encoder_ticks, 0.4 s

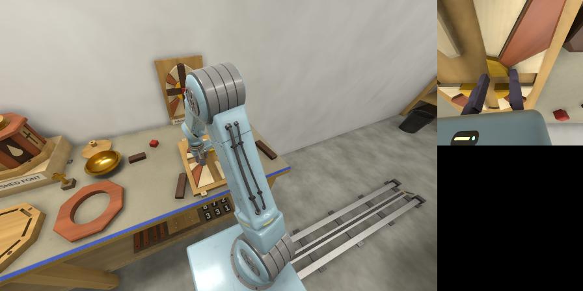R joints -14 29 -8 117 -4 41 -21, 497 63 880, 0 0 -100, -21 98 0, 37. Torso joints 466. Base. Head -22 45. Camera 15 154 1456, 66 -27 -71, -38 -92 0
1883,2372,1955,3380,2008,2510,1811,37,466,0,0,2048,1793,2558

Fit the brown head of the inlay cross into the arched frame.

1867,2349,1947,3377,1997,2540,1829,44,466,0,0,2048,1793,2558
